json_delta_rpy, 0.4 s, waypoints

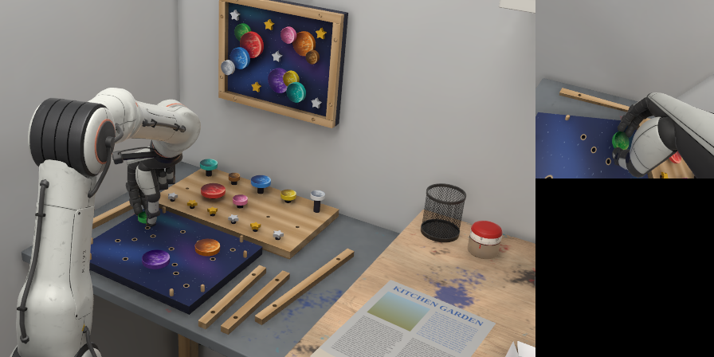R 588 290 63, -1 -1 -100, 50 87 -1, 34, tips 22 39 176, 34 94 177, 9 95 177, -15 60 79, -31 59 72. Base. Camera -470 -688 886, 75 47 -46, 55 -84 3

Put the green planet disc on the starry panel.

{"arm": {"position": {"x": -1.5, "y": 0.2, "z": -6.1}, "rotation": {"roll": 0.4, "pitch": 0.0, "yaw": 0.5}, "grip": 0.14, "thumb": {"thumb_x": 0.2, "thumb_y": 9.7, "thumb_z": -2.1}, "index": {"index_x": -0.5, "index_y": -3.6, "index_z": -0.8}, "middle": {"middle_x": -0.2, "middle_y": -5.9, "middle_z": -1.9}, "ring": {"ring_x": -0.3, "ring_y": 0.5, "ring_z": -0.4}, "little": {"little_x": 0.8, "little_y": -0.6, "little_z": 0.2}}, "base": {"forward": 0.0, "left": 0.1, "turn_left": 0.0}}
